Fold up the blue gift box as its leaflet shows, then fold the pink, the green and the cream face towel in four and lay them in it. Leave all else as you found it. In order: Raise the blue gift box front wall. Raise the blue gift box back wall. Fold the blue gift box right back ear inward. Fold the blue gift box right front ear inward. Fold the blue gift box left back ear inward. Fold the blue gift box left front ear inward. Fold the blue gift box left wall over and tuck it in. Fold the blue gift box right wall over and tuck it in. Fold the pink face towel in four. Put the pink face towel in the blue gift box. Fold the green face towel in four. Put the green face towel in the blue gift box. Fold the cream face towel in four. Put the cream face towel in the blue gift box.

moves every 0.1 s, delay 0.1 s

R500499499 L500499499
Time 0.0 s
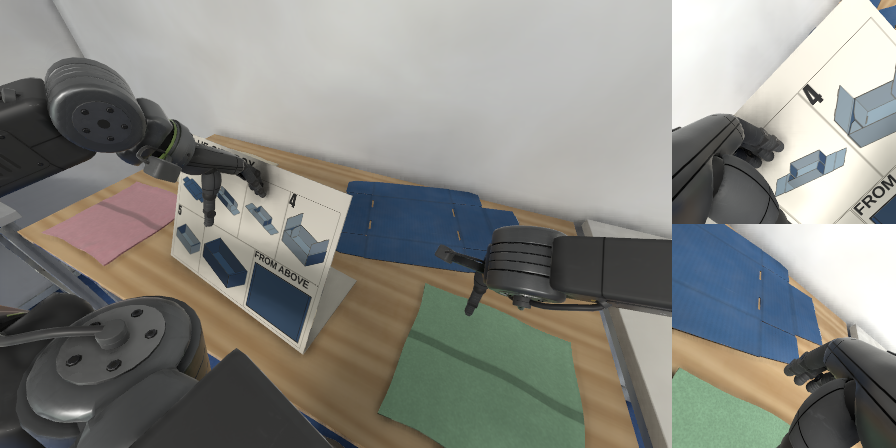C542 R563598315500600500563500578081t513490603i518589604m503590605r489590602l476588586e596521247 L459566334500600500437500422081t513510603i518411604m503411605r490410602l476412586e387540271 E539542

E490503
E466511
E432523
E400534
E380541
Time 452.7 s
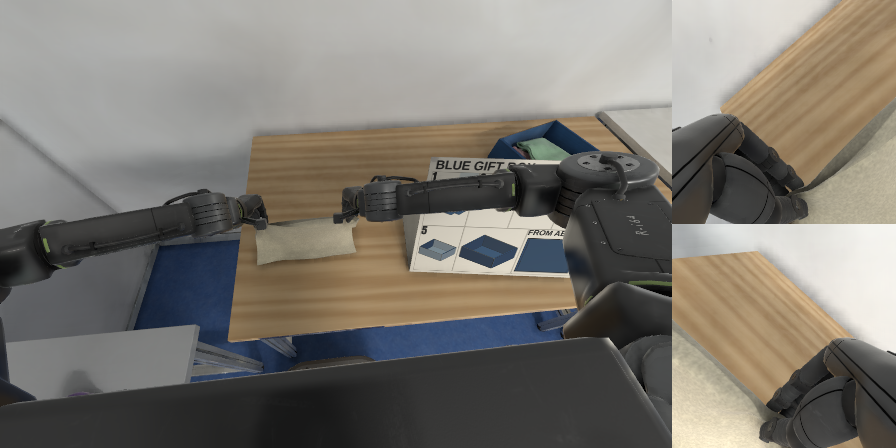C557 R507633343488599499476499597004t513528606i517545606m504544606r489539602l476540592e590569307 L455634338512599501496502400003t512472605i518456606m503456606r489462603l477460592e386570275 E494557

R500485509500500502500e502489502 L499484509501500498500
R500486508e499490503 L499486508501500498500
R500488507500500501500 L499488507
R500490506 L499490505
R500492505500500501500 L499492504500500499500
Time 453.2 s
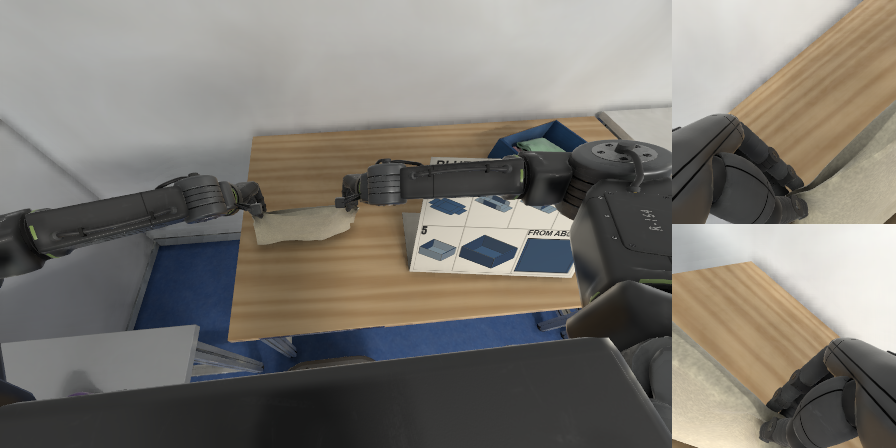C557 R507628347485599498476498597004t513528606i517545606m504544606r489539602l476540592e591565307 L454628342515599502496502400003t512472605i518456606m503456606r489462603l477460592e386567276 E494557

R500495503 L500495502
Le501495503
hold
hold
hold
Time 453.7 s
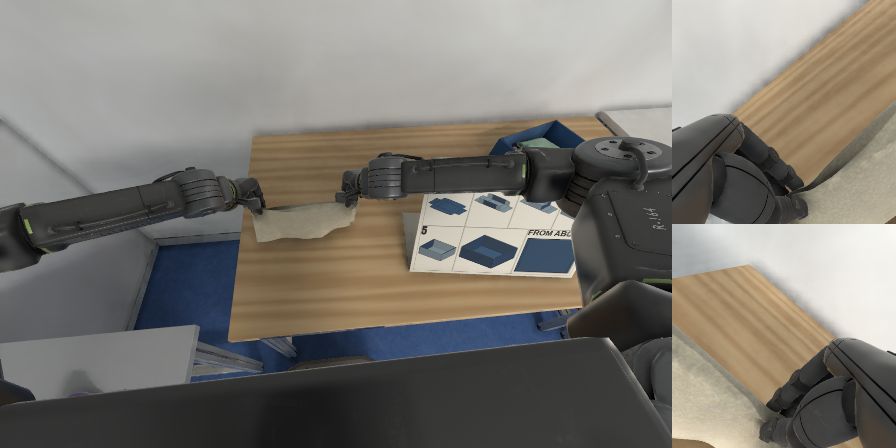C557 R507626349485599498476498597004t513528606i517545606m504544606r489539602l476540592e591564308 L454626343516599502496502400003t512472605i518456606m503456606r489462603l477460592e386565276 E494557

hold
hold
hold
hold
hold
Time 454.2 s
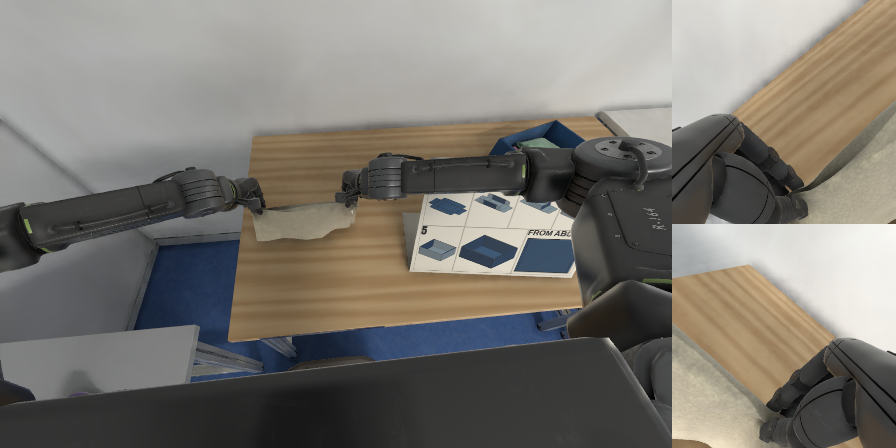C557 R507626348485599498476498597004t513528606i517545606m504544606r489539602l476540592e591564308 L454626343516599502496502400003t512472605i518456606m503456606r489462603l477460592e386565276 E494557

hold
hold
hold
hold
hold
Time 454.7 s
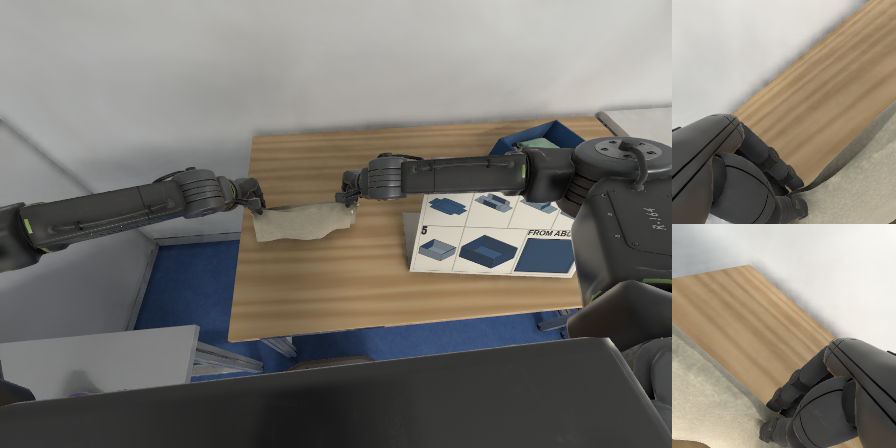C557 R507626348485599498476498597004t513528606i517545606m504544606r489539602l476540592e591564308 L454626343516599502496502400003t512472605i518456606m503456606r489462603l477460592e386565276 E494557

hold
hold
hold
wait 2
R501502498 L500503498
R501506497 L500506497
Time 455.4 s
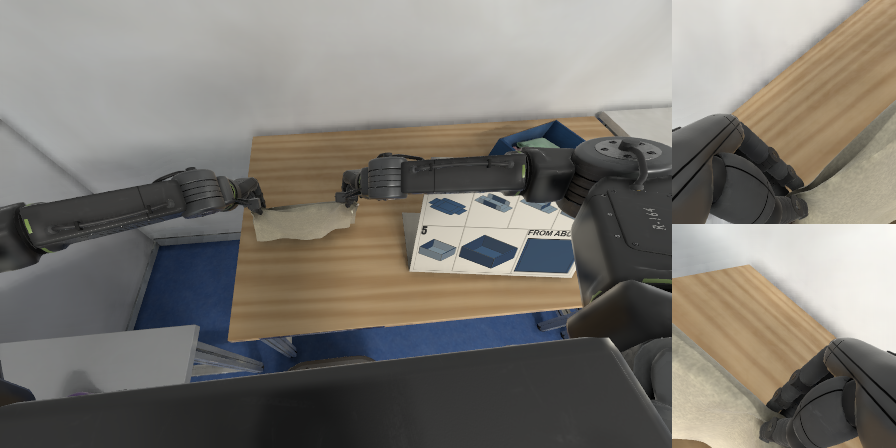C557 R507626348485599498476498597004t513528606i517545606m504544606r489539602l476540592e591564308 L454626343516599502496502400003t512472605i518456606m503456606r489462603l477460592e386565276 E494557

R501510496 L500510496
R500511495 L501511495
R501512493 L501512493
R501512491 L501512491
R502511487 L501510488
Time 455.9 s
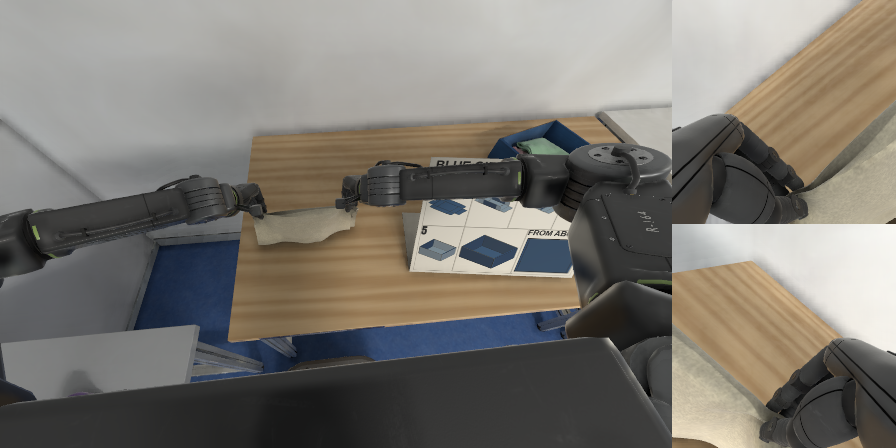C557 R507630347485599498476498597004t513528606i517545606m504544606r489539602l476540592e591567307 L454630342516599502496502400003t512472605i518456606m503456606r489462603l477460592e386567276 E494557

R502508485501500500500 L502508485501500501500
R502506482 L502506482
R502505481501501499500 L502505481501500501500
R502505480e502503498 L502505480
R502506479501500499500 L503506479501500501500
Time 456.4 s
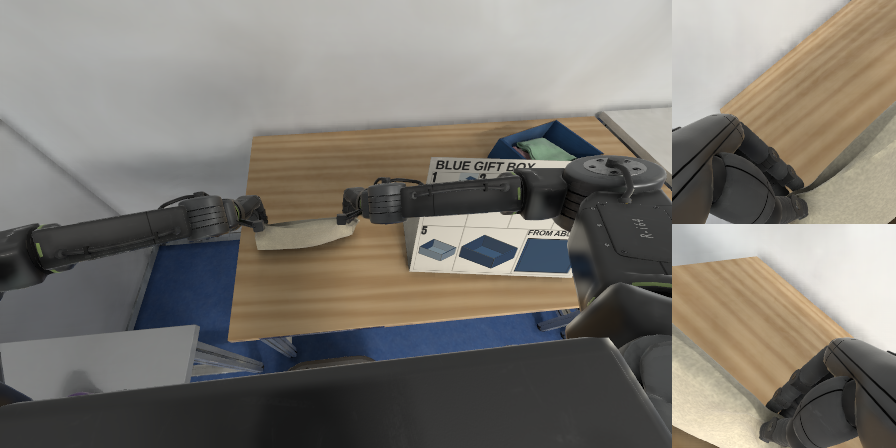C557 R508634341485599499476497597004t513528606i517545606m504544606r489539602l476540592e592570305 L455634336515599503496503400003t512472605i518456606m503456606r489462603l477460592e385570273 E494557

R502508479 L502508479
R502510479502500499500 L502510479501500502500
R503511481 L503511480
R502512481502500499500 L503512481501500502500
R502513482502500499500 L503513482501500502500
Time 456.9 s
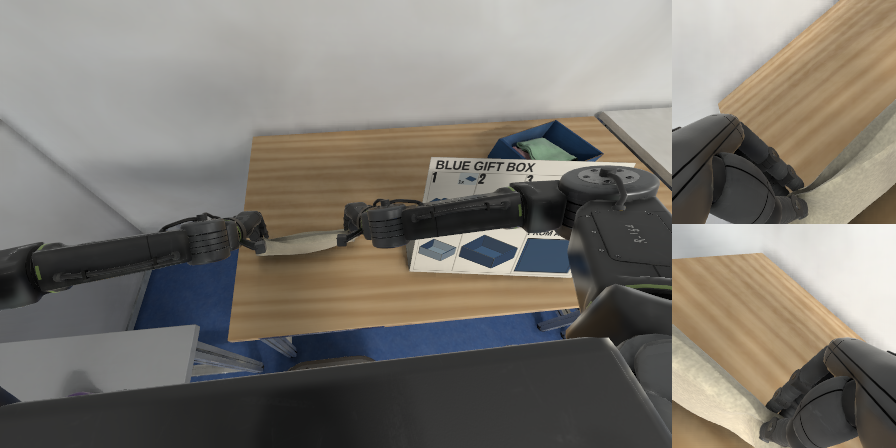C557 R508638333486599501477495597004t513528606i517545606m504544606r489539602l476540592e593573304 L455638328513599504496505400003t512472605i518456606m503456606r489462603l477460592e384573270 E494557

R502514481502500498500 L502514482502500502500e501508496
R502515482 L502515482e501508496
R502515482502500498500 L502515482502500501500e501509495
R502515483 L502515483502499501500e502510496
R502515484502500499500 L502515484502499502500e503511496
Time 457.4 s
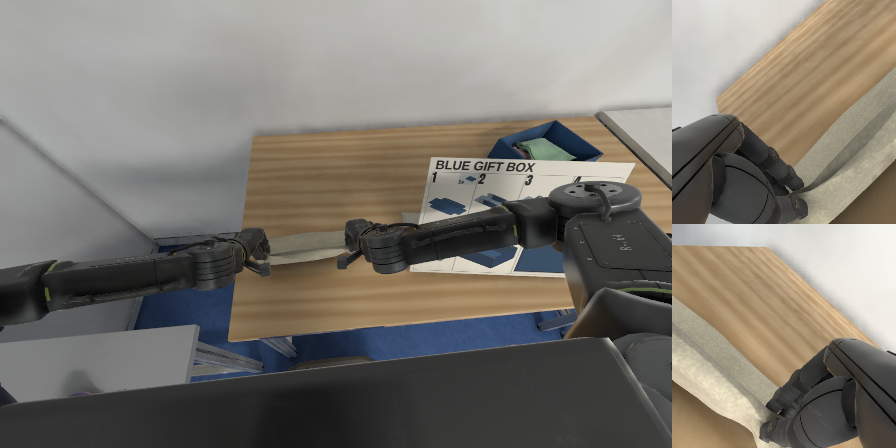C557 R509644326488599504477493597004t513528606i517545606m504544606r489539602l476540592e592579302 L456644320511599506496507400003t512472605i518456606m503456606r489462603l477460592e384577268 E494557

R502515485502501499500 L502515485
R501514485 L502514485501500502500
R501513485502500499500 L501513485501500502500
R501512485502500499500e496509498 L501512485501500502500
R502510485 L502510485502500501500
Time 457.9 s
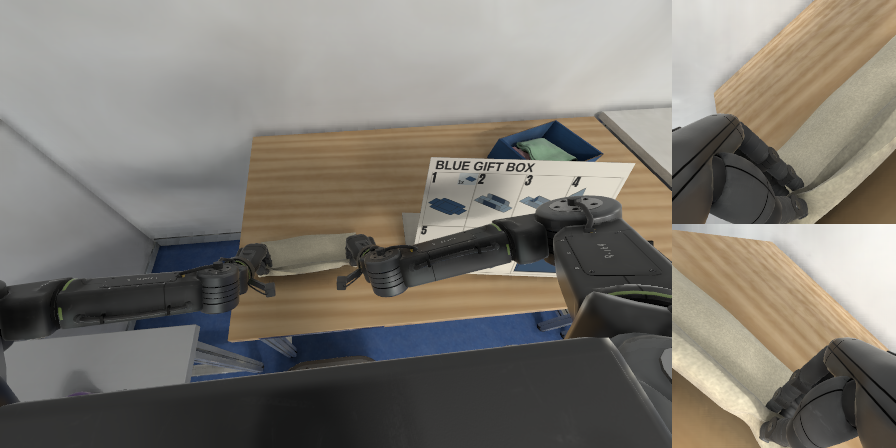C557 R510650319490599507477491597004t513528606i517545606m504545606r489539602l476540592e591584300 L457651314508599509497509400003t512472605i518456606m503456606r489462603l477460592e385581265 E494557

R502508485501500499500 L502509485
R502507486501500499500 L502507486501500501500
R501506486501500499500 L502506486501500501500
R502505487501500499500 L502505487501500501500
R501504489 L501504489
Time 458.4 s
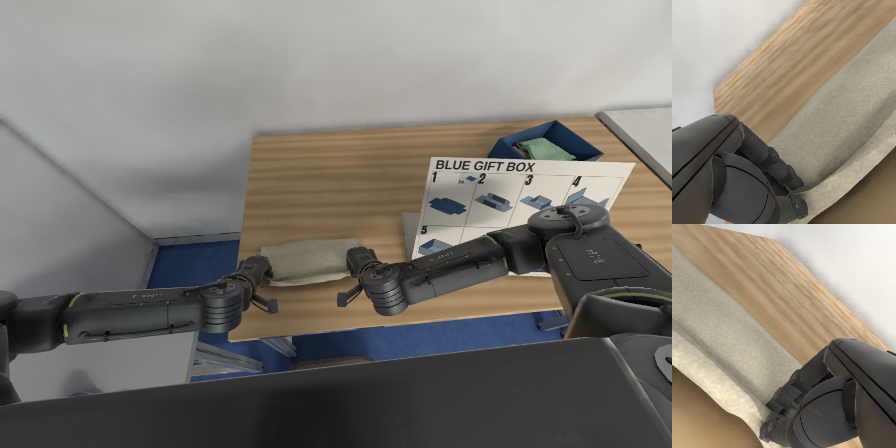C557 R510654314491599509477489597004t513528606i517545606m504545606r489539602l476540592e590588298 L458654309507599510497511401003t512472605i518456606m503456606r489462603l477460592e386585263 E494557

R501503492 L501502492
hold
hold
hold
Lr501500500
R501499499t500507497i500500499m499503499r499508501l497507502 L500499500t501494498i500500499m500496500r499492501l497493502
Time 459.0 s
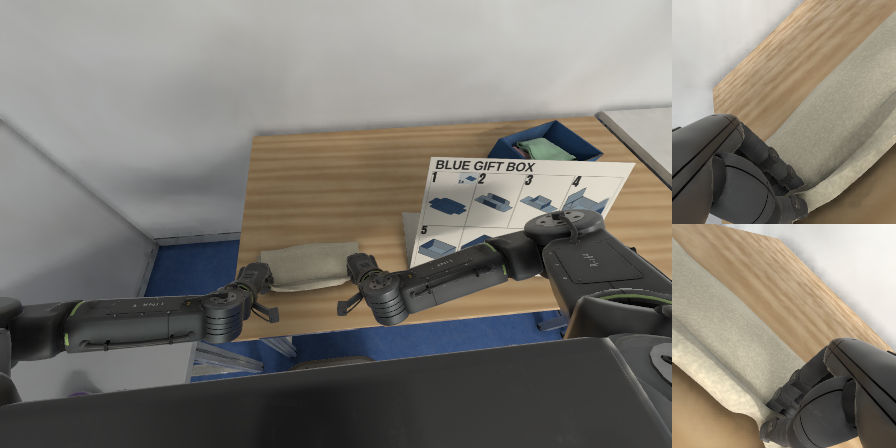C557 R510655311492599509477489597004t513528606i517545606m504545606r489539602l476540592e590589297 L458655306506599511497511401003t512472605i518456606m503456606r489462603l477460592e386586262 E494557

R501498499t500490500i501516501m499513500r497523502l497521502 L500498500t500510500i500481502m500484500r498476502l497479502
R501497500t500478499i500526499m499523500r500529501l501530500 L500497499t500521500i500475500m500476500r500467500l500471500
R500496500t500475499i500524499m500525499r500522499l502524499 L500497499t500524499i499474498m500480499r501473499l501476499
R500496499t500484499i500516498r502511498l502514498 L500496499t500516499i499485498m500484499r502486498l502486498
R500495499i500506499r502508498l502508498 L500495499r501495498l502492498
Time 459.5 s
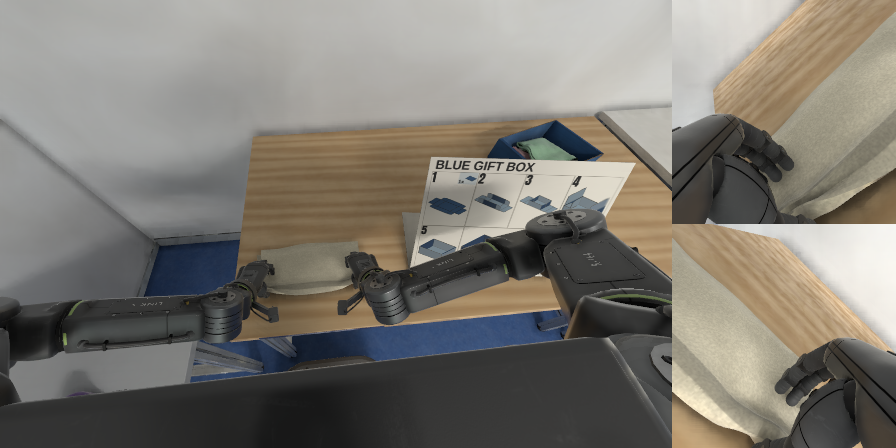C557 R511654311492599509477489597048t513509605i518570606m503569606r488567603l475570593e590589297 L458655306506599511497511401046t513491605i518431606m503433606r489429603l475431593e385586262 E494557

R500494499 L500494499t500502500i500498500
R500493499 L500493499
R500491499 L501491500e499495503
R501488500 L501488500e499493504
R501485502 L500485501
